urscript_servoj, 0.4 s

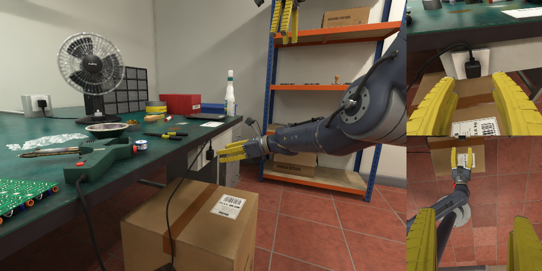R joints 91 15 -87 88 129 -115 85, 608 0 1069, 0 0 -100, 43 -90 0, 110. L joints 24 -5 -31 49 94 64 82, 724 144 672, 82 46 -34, 51 -86 4, 58. Camera 110 579 916, 85 -47 -23, -49 -87 1
servoj([1.5910, 0.2556, -1.5136, 1.5300, 2.2499, -2.0011, 1.4901]) # right
rq_move(0) # right
servoj([0.4270, -0.0929, -0.5479, 0.8562, 1.6398, 1.1178, 1.4377]) # left
rq_move(120) # left

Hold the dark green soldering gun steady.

servoj([0.3154, -0.0931, -0.4744, 1.1070, 1.6430, 1.2467, 1.3297]) # left
rq_move(122) # left
